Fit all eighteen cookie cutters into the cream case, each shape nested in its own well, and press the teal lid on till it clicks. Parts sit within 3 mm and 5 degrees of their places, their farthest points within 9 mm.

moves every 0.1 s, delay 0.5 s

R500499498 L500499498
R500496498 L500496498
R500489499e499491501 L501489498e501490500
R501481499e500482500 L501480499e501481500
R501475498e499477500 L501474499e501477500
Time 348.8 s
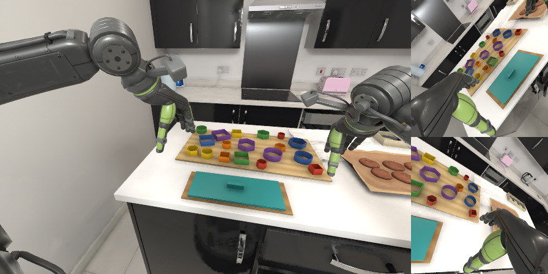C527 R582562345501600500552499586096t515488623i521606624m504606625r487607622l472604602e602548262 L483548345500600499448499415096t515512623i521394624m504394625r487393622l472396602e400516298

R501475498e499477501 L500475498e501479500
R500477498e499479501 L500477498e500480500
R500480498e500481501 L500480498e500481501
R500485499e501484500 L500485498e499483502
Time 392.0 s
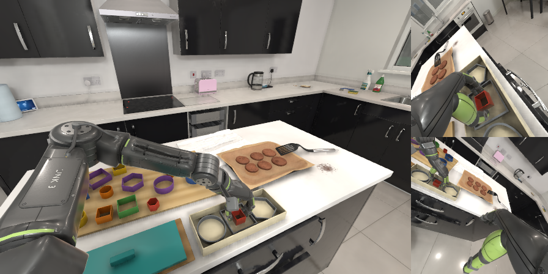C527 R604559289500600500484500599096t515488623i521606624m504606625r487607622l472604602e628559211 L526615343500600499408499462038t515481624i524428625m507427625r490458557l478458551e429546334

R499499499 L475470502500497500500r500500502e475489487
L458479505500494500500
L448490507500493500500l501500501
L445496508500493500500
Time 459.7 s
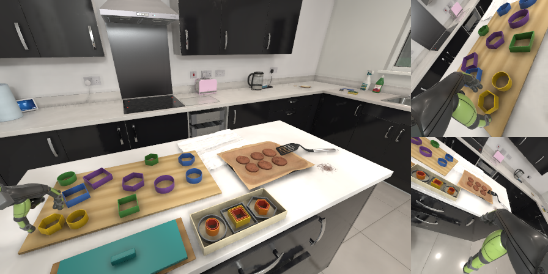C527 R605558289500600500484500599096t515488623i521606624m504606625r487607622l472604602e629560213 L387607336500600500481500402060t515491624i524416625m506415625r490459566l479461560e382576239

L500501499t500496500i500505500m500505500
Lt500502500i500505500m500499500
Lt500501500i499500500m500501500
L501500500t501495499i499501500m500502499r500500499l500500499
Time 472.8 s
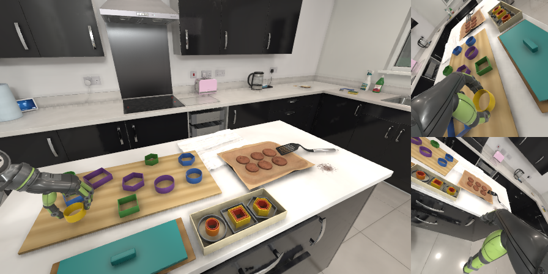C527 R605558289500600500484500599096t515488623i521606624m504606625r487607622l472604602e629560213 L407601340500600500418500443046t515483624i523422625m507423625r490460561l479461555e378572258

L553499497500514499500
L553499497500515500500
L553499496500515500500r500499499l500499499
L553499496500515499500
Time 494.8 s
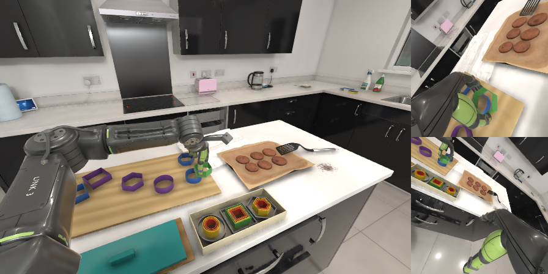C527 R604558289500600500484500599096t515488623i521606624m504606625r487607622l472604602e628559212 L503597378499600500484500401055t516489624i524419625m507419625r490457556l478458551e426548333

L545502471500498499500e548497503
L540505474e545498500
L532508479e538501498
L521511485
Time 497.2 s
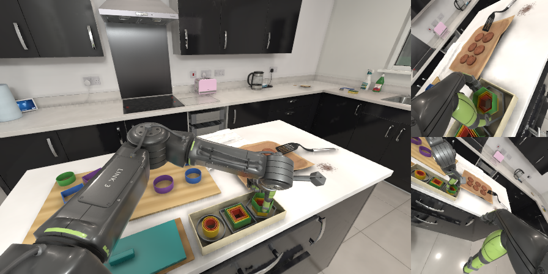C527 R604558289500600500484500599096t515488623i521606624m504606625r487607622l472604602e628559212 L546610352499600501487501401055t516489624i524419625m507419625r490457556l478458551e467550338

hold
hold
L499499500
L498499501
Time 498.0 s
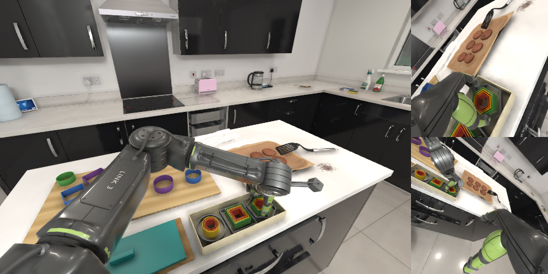C527 R604558289500600500484500599096t515488623i521606624m504606625r487607622l472604602e628559212 L546612352499600501487501401055t515489624i524419625m507419625r490457556l478458551e467551338

Lt500500501i500501500m500501500
Lt500502500i500498500m500498500
Lt500504500i500495500m500496500
hold
Li500497500
Lm500497500
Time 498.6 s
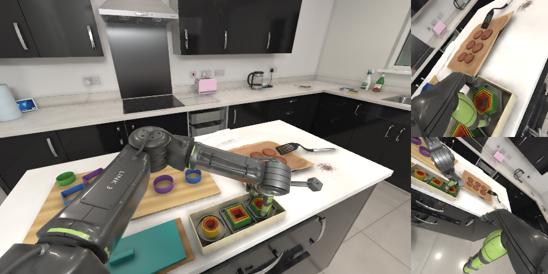C527 R604558289500600500484500599096t515488623i521606624m504606625r487607622l472604602e628559212 L546612352499600501487501401056t515489624i524419625m507418626r490457556l478458551e467551338

L498500500
L498496500m500497500
L498490500
L494481500r500501502l500501501
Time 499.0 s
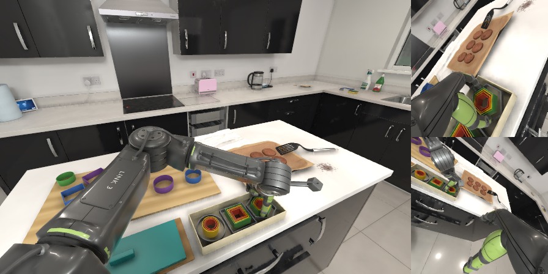C527 R604558289500600500484500599096t515488623i521606624m504606625r487607622l472604602e628559212 L546612352499600501487501401064t514494624i524414626m507416625r490457556l478458551e467551338

L486472501t500499500m500501500r500501504l500501502e486484500
L473473504t500501500i500497500m500498500l501502505e475483500
L458482507r500501506l501501503
L448492509i500498500l501502505
L446496510r500501505l501501504
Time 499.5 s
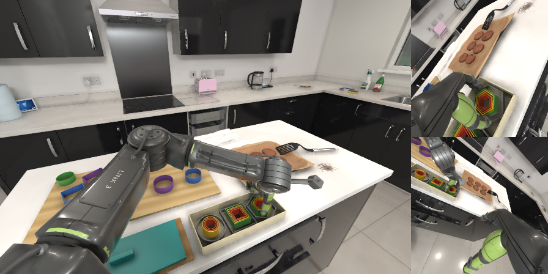C527 R604558289500600500484500599096t515488623i521606624m504606625r487607622l472604602e628559212 L545608352499600501487501401065t514494624i524414626m507413625r490458556l478458551e466549338

L446499510r500500502
L447499509r500500502e447502487
L447499508l500500501
L446499508
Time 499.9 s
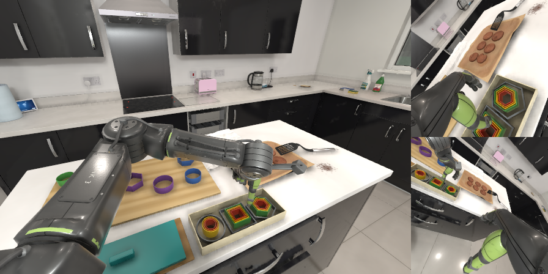C527 R604559289500600500484500599096t515488623i521606624m504606625r487607622l472604602e628559212 L529601355499600501487501401068t514494624i524411626m507411625r490459563l478460556e449545338

L446499509
L447499509
L447499509
L446499509
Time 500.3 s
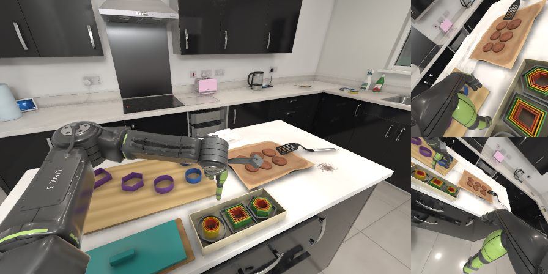C527 R604558289500600500484500599096t515488623i521606624m504606625r487607622l472604602e628559212 L506600359500600501487500401069t514495624i524411626m507411625r490460566l479461559e425547332

L447499508
L447499508
L447499508
L447499508
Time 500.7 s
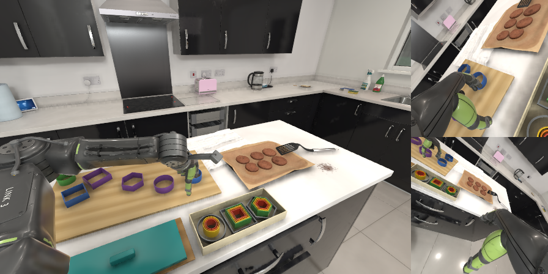C527 R604558289500600500484500599096t515488623i521606624m504606625r487607622l472604602e629559212 L483600363500600500487500401069t514495624i524411626m507411625r490460566l478461559e404552320

L447499508
L447499508500500501500e486513470
L447499508
L448499507
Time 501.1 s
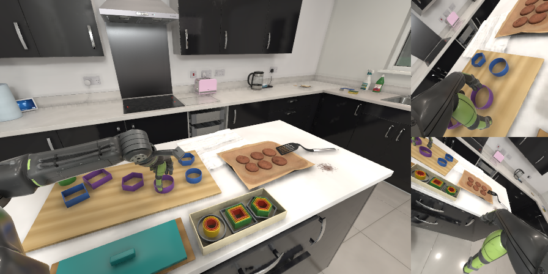C527 R605558289500600500484500599096t515488623i521606624m504606625r487607622l472604602e629559212 L460600368500600500487500401069t514495624i524411626m507411625r490460566l478461559e390558304

L448499507
L448498507
L448498507e497506489
L448498507e498506492
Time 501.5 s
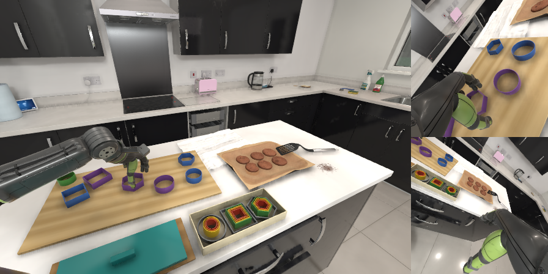C527 R605559289500600500484500599096t515488623i521606624m504606625r487607622l472604602e629559212 L437600372500600500487500401069t514495624i524411626m507411625r490460566l478461559e383563291

L448499508e499504495
L448499508500500500500e500501500
L449499507e501500503
L449499507e502498508
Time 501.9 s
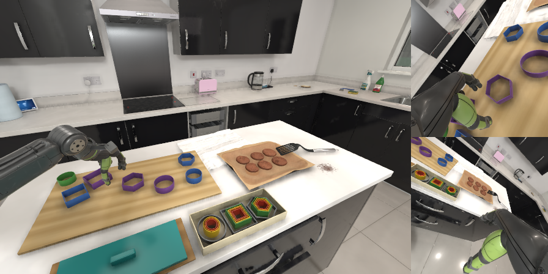C527 R605558289500600500484500599096t515488623i521606624m504606625r487607622l472604602e629559212 L413600376500600500487500401069t514495624i524411626m507411625r490460566l478461559e381566283

L449499508e504498512
L450500508
L455503507
L463508505
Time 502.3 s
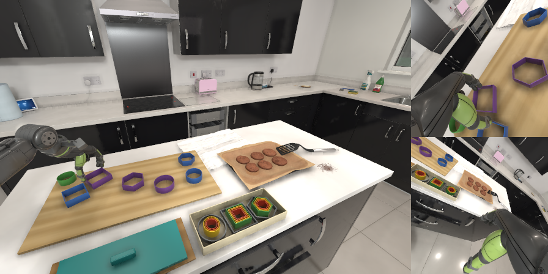C527 R605558289500600500484500599096t515488623i521606624m504606625r487607622l472604602e629559212 L390600380500600500487500401069t514495624i524411626m507411625r490460566l478461559e381567283

L474510503
L486509500
L495506499
hold
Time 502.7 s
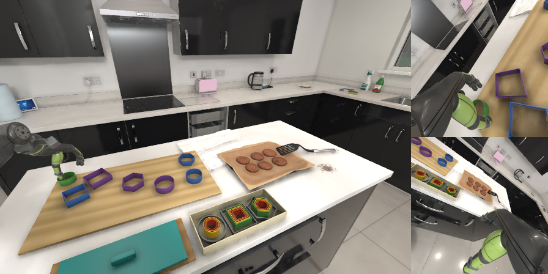C527 R605559289500600500484500599096t515488623i521606624m504606625r487607622l472604602e629560212 L369602384500600500487500401069t514495624i524411626m507411625r490460566l478461559e383565289

L501499499500500500500
hold
hold
L501502499
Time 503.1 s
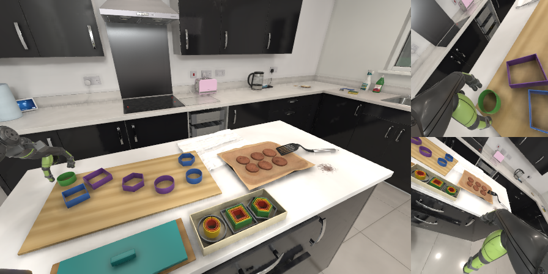C527 R605559289500600500484500599096t515488623i521606624m504606625r487607622l472604602e629560211 L361606386500600500487500401069t514495624i524411626m507411625r490460566l478461559e384564293

L502506500
L502509500
L501510499t501495500i500505500m500506500
L501507499i500511500m500511500
L501503499t500495500m500506500
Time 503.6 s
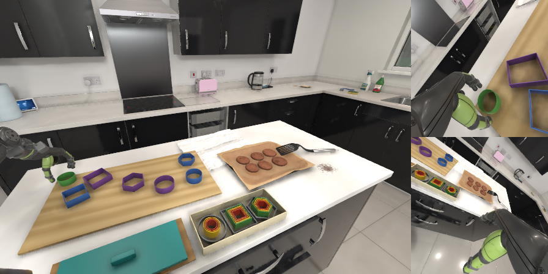C527 R605559289500600500484500599096t515488623i521606624m504606625r487607622l472604602e629560212 L361606386500600500487500401069t514495624i524411626m507411625r490460566l478461559e385564293

Lt500495500i500505500m500505500
Lt500497500i499500500m499501500
Lt501492500i499502500m499503499r500500498l500500499
Lt501491500i499504500m500503499r500500497l501500497
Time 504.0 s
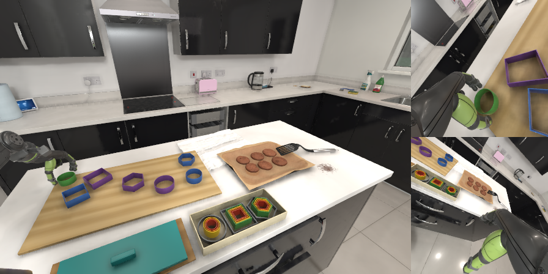C527 R605559289500600500484500599096t515488623i521606624m504606625r487607622l472604602e629560212 L361611386500600500487500401064t515493624i524414626m507414625r490460566l478461559e384564293

hold
Lt501491499i500506499m500504499r500500497l501499497
L501498498r500500497l501499498
L502498498i500506499l501499498
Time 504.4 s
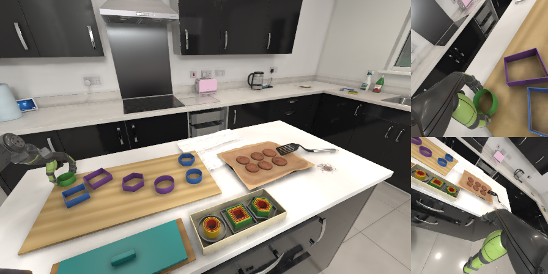C527 R605559289500600500484500599096t515488623i521606624m504606625r487607622l472604602e629560212 L361612386500600500487500401056t515490624i524419626m506420626r490460566l478461559e385564293

Lr500500497l500500498
hold
Lt500491500r500499497l500500498
hold
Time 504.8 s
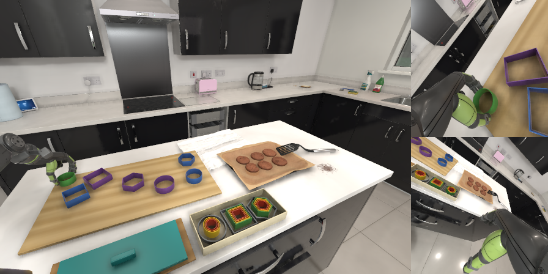C527 R605559289500600500484500599096t515488623i521606624m504606625r487607622l472604602e629560212 L361612386500600500487500401054t515489624i524419626m506421625r490460562l479460556e384564293

L500495498
L500489498r500499498l500499499
L504479497
L509468496
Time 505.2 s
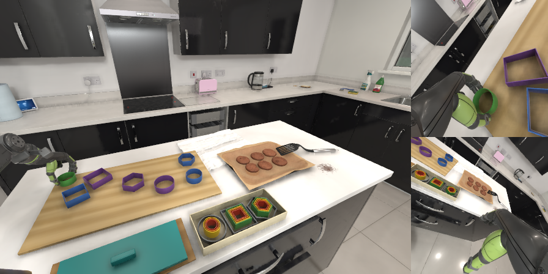C527 R605559289500600500484500599096t515488623i521606624m504606625r487607622l472604602e629560212 L362612386500600500487500401054t515489624i524419625m506421625r490459559l479460553e384564293

L519468491500501500500t501491499r499499499l500499499
L535478485500502500500
L546488482500502500500e492511476
L550495481500502500500e494512478
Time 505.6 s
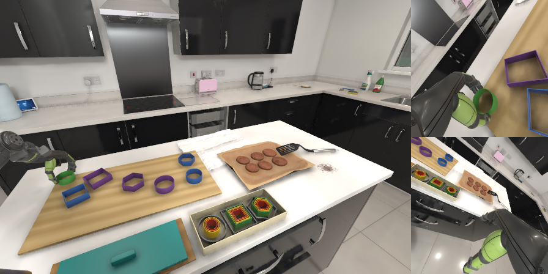C527 R605559289500600500484500599096t515488623i521606624m504606625r487607622l472604602e629560211 L362607386500600500487500401054t514489624i524419625m506421625r490458557l478459552e384564292

L551498481500503500500
L551499481500503500500
L551500481499503500500
L551499481499503499500e499504493
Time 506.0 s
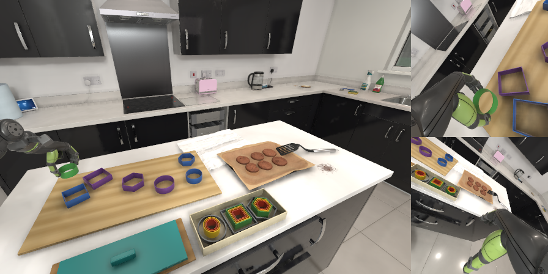C527 R605558289500600500484500599096t515488623i521606624m504606625r487607622l472604602e629559212 L376597381500600500485500401054t515489624i524419625m506421625r490457556l478458551e381566285

L552498481500503499500
L551499481
L551499481500502500500
L551499481500503500500e502498508
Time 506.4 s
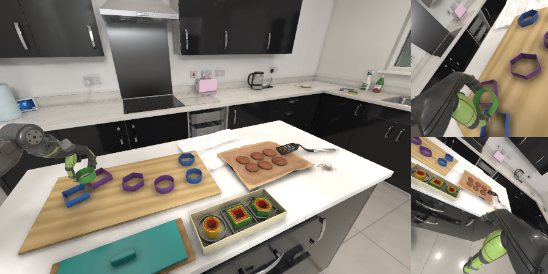C527 R605558289500600500484500599096t515488623i521606624m504606625r487607622l472604602e629559212 L398597372499600500481500402054t515489624i524419625m506421625r490457556l478458551e379568277

L551499481500503499500e503498512
L551498482500503499500e503495515
L551499482500503500500e505493521
L552499481500503500500e507492526
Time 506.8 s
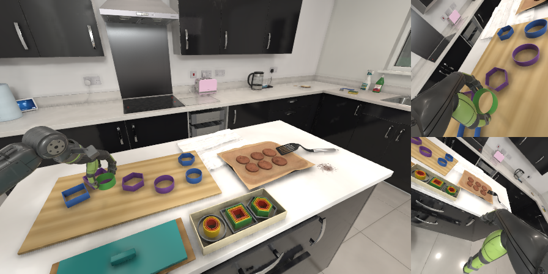C527 R605558289500600500484500599096t515488623i521606624m504606625r487607622l472604602e629559212 L421597364499600501478500403054t515489624i524419625m506421625r490457556l478458551e379568276

L551499481499502499500e510489530
L551498481500502499500e513486534
L551499482500503499500
L551500481
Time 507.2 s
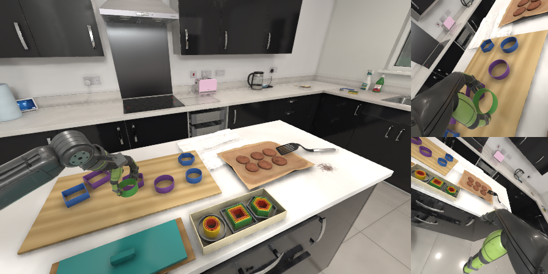C527 R605558289500600500484500599096t515488623i521606624m504606625r487607622l472604602e629559212 L443597356499600501473501404054t515489624i524419625m506421625r490457556l478458551e380566283

L552498481500502499500t502491500m500503500
L552499480500503499500
L551500480500503500500e542479545
L550500480500503500500
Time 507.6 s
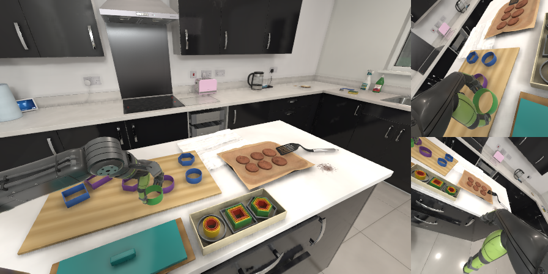C527 R605558289500600500484500599096t515488623i521606624m504606625r487607622l472604602e629559212 L465597348500600500470500405054t515489624i524419625m506421625r490457556l478458551e386560298

L545503483500502499500
L537509486500502499500
L525511490
L512511494
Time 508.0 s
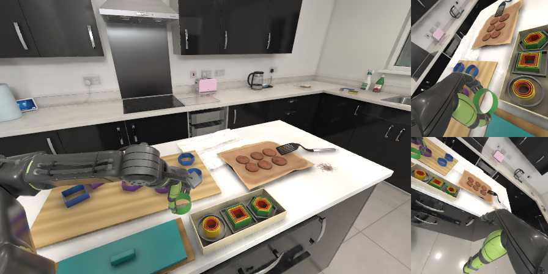C527 R605558289500600500484500599096t515488623i521606624m504606625r487607622l472604602e629559212 L488598339500600500466500406054t515489624i524419625m506421625r490457556l478458551e402552318

L503507497
hold
L499500499
hold
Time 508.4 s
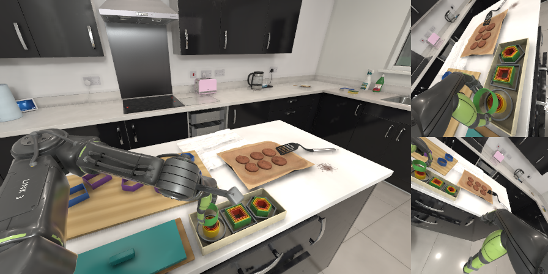C527 R604558289500600500484500599096t515488623i521606624m504606625r487607622l472604602e628559212 L503601334500600501463500407054t516489625i524419625m506421625r490457556l478458551e419548330

hold
hold
hold
L498499500
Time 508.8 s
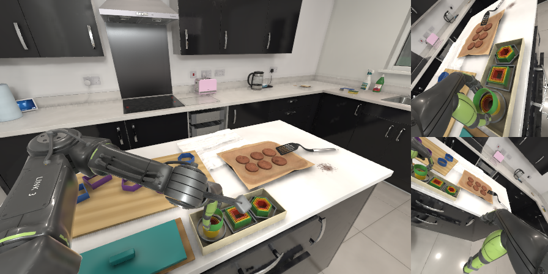C527 R604558289500600500484500599096t515488623i521606624m504606625r487607622l472604602e628559212 L505603333500600500463500407054t516489625i524419625m506421625r490457556l478458551e421549331

hold
hold
Lt500491499
hold
L499500500
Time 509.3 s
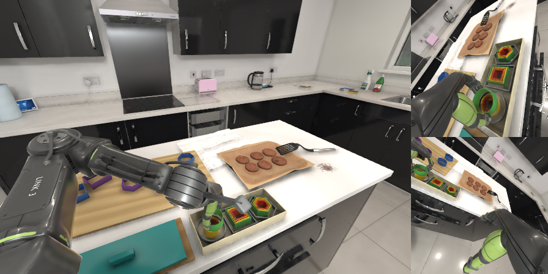C527 R604558289500600500484500599096t515488623i521606624m504606625r487607622l472604602e628559212 L504603333500600500463500407054t516489625i524419625m506421625r490457556l478458551e421549331

L499501500499500501500
L498503501498500502500
L498507500
L498511499499500501500
L499513499
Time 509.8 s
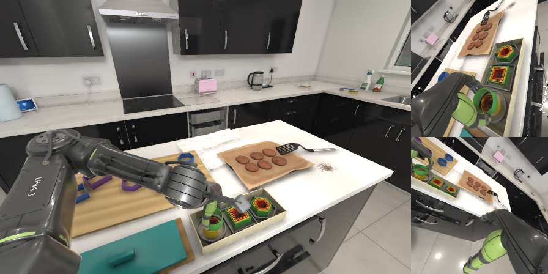C527 R604558289500600500484500599096t515488623i521606624m504606625r487607622l472604602e628559212 L504603333500600500463500407054t515489624i524419625m506421625r490457556l478458551e421549331

L500513500
L500512499e503501501
L499509499e501502501
L499504499501500500500e501502501
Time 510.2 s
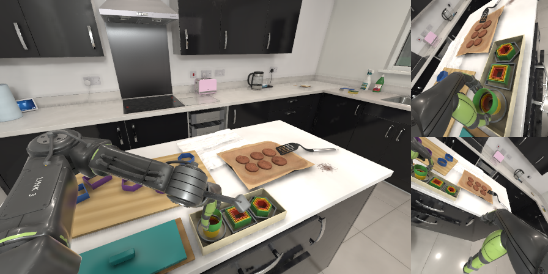C527 R604558289500600500484500599096t515488623i521606624m504606625r487607622l472604602e628559212 L504606334498600498463498407054t515489624i524419625m506421625r490457556l478458551e421550331

hold
hold
hold
hold
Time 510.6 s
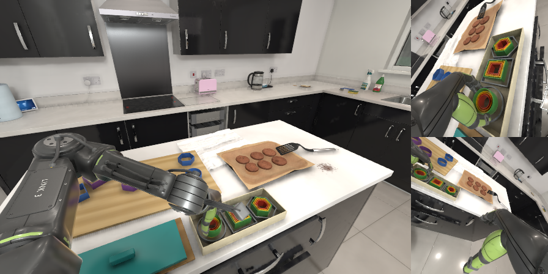C527 R604558289500600500484500599096t515488623i521606624m504606625r487607622l472604602e628559212 L504611334497600498463497407054t515489624i524419625m506421625r490457556l478458551e422552331

L500499499t500493500i499504500m500502500
L500498499t500498500i500501500m500501500
L500498499t500501500i500499500m500499500
Lt500503500i500497500m500497500
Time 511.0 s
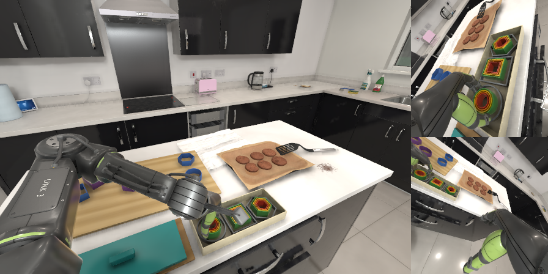C527 R604559289500600500484500599096t515488623i521606624m504606625r487607622l472604602e628559212 L504613334498600499463498407054t515489624i524419625m506421625r490457556l478458551e422552332

Lt500504500i500495500m500495500
Lt500504500i500496500
Lt500501500m500496500r500502502l500501501
Lr500502506l501502505
L499498499t500502500i500497500m500495500r500500505l500501504
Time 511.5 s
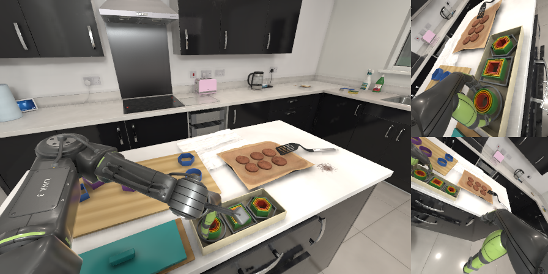C527 R604559289500600500484500599096t515488623i521606624m504606625r487607622l472604602e628559212 L504613334497600499463498407056t515490624i524418625m506420625r490457556l478458551e422552332

L499493499r500500504l501502504
L498486500l501502503
L493477503500498500500r500500502l501501503
L485470508500495500500t500504500i500496500m500496500r500500502
